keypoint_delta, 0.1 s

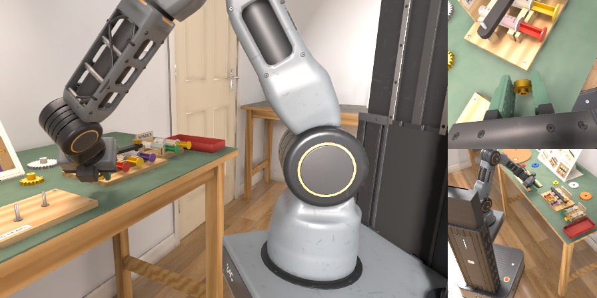R -264 205 629, -13 63 76, 99 1 15, 26. Base. Camera 259, 0 24 97, 100 -1 0

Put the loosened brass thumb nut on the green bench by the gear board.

R548517481470473503448473514 B500500500
